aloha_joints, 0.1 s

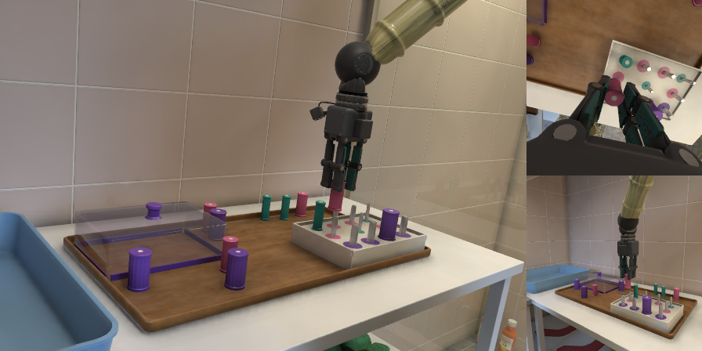R joints 142 29 23 119 124 44 -124, 643 -214 169, 1 1 -100, -12 -99 -1, 26. Torso joints 686. Camera 96 612 372, 66 -72 -21, -72 -69 11
[2.472, 0.499, 0.395, 2.079, 2.157, 0.772, -2.167, 0.23, 0.686]

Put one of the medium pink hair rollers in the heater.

[2.465, 0.504, 0.379, 2.077, 2.138, 0.764, -2.170, 0.16, 0.686]
